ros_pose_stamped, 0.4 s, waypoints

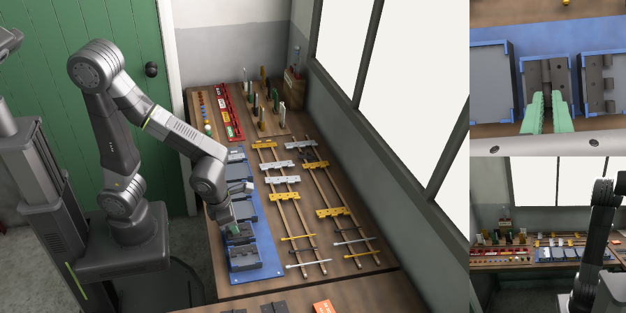R 383 -177 52, 29 0 -96, 1 -100 0, 10. Base. Camera 279 -835 881, 13 76 -64, 98 -18 -2
pose: {position: {x: 0.3830, y: -0.1773, z: 0.0519}, orientation: {x: 0.989, y: 0.003, z: 0.148, w: 0.001}}
gripper: {position: 0.0104}
base: {forward: 0.0000, left: 0.0000, turn_left: 0.000}

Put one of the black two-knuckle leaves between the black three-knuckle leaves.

pose: {position: {x: 0.3809, y: -0.1773, z: 0.0478}, orientation: {x: 0.992, y: 0.003, z: 0.128, w: 0.001}}
gripper: {position: 0.0004}
base: {forward: 0.0001, left: 0.0005, turn_left: 0.000}
